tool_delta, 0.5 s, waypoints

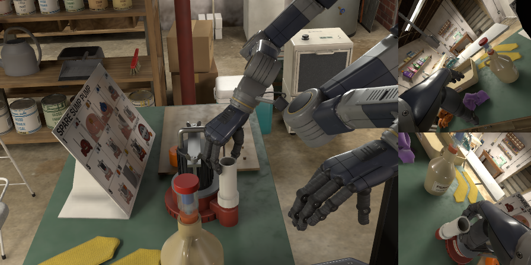R 33 617 886, -1 100 0, -85 -1 -53, 30, tips 9 24 124, 24 71 125, 6 67 124, -10 43 56, -22 41 51. L 179 477 535, -24 96 -13, 95 26 17, 96, tips 15 12 123, 21 -106 124, 4 -106 125, -13 -107 122, -28 -104 102. Base. Camera 789, -2 51 86, 100 5 0

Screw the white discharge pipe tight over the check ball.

R504500501501500500506t499496500i500503500m500504500r500500500l500500500 L499501500500500500500 B500500500
